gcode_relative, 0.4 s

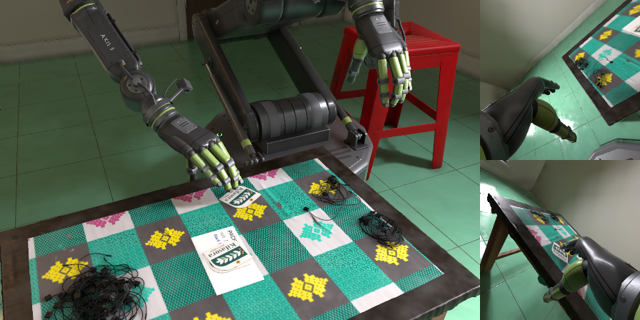R 339 -351 411, 29 19 -94, 80 49 34, 96, tips 15 -12 123, 21 106 124, 4 107 125, -12 107 122, -28 103 103. L 358 -25 553, 0 0 -100, -100 0 0, 96, tips 15 12 123, 21 -106 124, 4 -106 125, -13 -107 122, -28 -104 102. Camera 976 -563 901, -77 32 -55, 39 92 0

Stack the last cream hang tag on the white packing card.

T1 G91 G1 X-0.3 Y-1.5 Z-0.4
